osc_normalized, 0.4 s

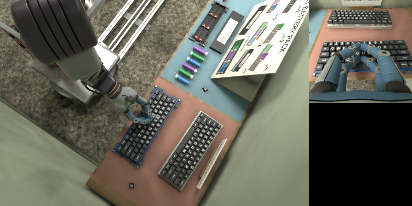R 661 -164 55, 81 -2 -59, -1 -100 2, 0, tips 18 -5 147, 18 7 147, -18 7 147, -18 -5 147. Camera 771 -305 926, -13 23 -97, 84 54 2

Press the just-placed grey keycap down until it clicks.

[0.001, -0.001, 0.020, 0.000, 0.000, 0.000, 1.00, 0.000, -0.008, -0.001, 0.000, 0.000, 0.000, 0.000, 0.008, -0.001, 0.000, -0.008, -0.001]
